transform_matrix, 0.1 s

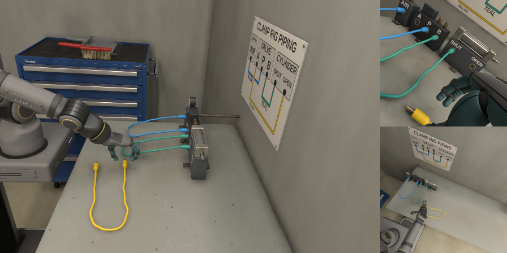R 417 -127 47, 4 21 -98, 99 8 6, 36, tips 13 15 105, 20 64 106, 6 64 105. Base. Camera 523 -857 571, 11 87 -48, 99 -8 9
matrix: -0.093 0.995 0.040 0.417 0.974 0.082 0.212 -0.127 0.208 0.059 -0.976 0.047; gripper: 0.036; thumb: 0.013 0.015 0.105; index: 0.020 0.064 0.106; middle: 0.006 0.064 0.105
base: 0.000 0.000 0.000

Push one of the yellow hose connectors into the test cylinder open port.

matrix: -0.093 0.995 0.041 0.417 0.974 0.082 0.212 -0.122 0.208 0.060 -0.976 0.027; gripper: 0.026; thumb: 0.013 0.021 0.105; index: 0.020 0.058 0.106; middle: 0.006 0.059 0.105
